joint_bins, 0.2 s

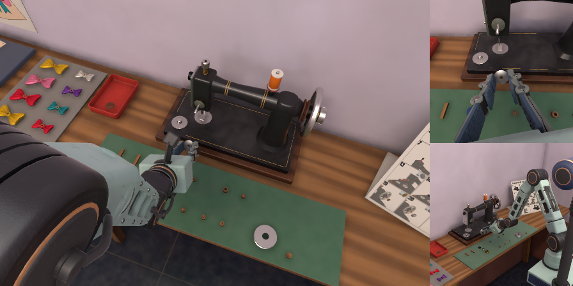R joints 18 36 13 129 -4 -37 -22, 615 -29 103, 80 3 -60, 18 -96 19, 25. Torso joints 378. Base. Camera 244 -183 750, 53 12 -84, 31 -95 6

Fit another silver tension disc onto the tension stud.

133 140 131 136 123 83 135 0 128 128 128 128
